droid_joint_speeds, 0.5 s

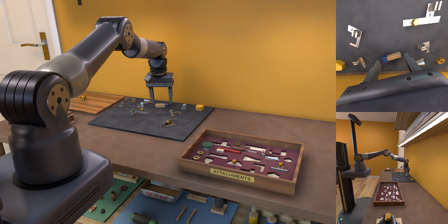R joints -7 83 22 1 67 -10, 763 88 41, 14 4 -99, -28 96 0, 67. Torso joints 528. Base. Camera -373 -537 515, 82 43 -38, 44 -89 -6

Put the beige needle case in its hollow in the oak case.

[0.00, 0.04, -0.01, 0.00, -0.02, 0.00, 0.39, 0.000, 0.000, 0.000, 0.000]
